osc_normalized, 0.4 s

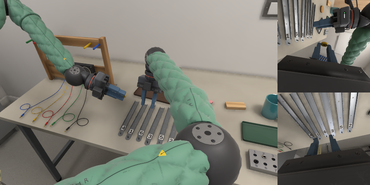R 745 149 125, -31 -14 -94, 56 -82 -6, 36. L 641 178 201, 67 -63 -39, 23 -32 92, 21. Camera 445 -411 679, 33 72 -61, 88 -47 -8

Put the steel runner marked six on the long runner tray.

[-0.008, 0.077, -0.128, -0.074, -0.033, 0.107, 0.34, -0.002, 0.002, 0.001, 0.000, 0.000, 0.000, 0.70]
